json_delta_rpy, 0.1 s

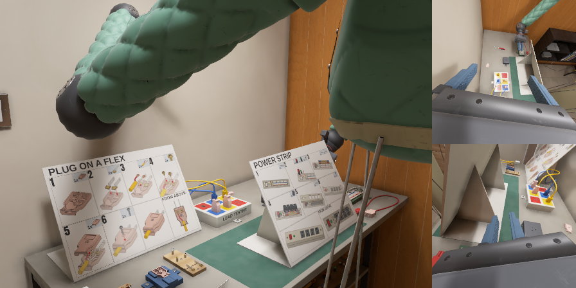R 357 -649 144, 22 88 -43, 94 -7 33, 24. L 730 -334 528, -39 -68 -62, -88 48 2, 110. Base. Camera 74 627 517, 46 -86 -21, -88 -47 0

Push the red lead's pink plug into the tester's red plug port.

{"right": {"position": {"x": -8.1, "y": -4.2, "z": -0.9}, "rotation": {"roll": 0.0, "pitch": 1.9, "yaw": -1.5}}}
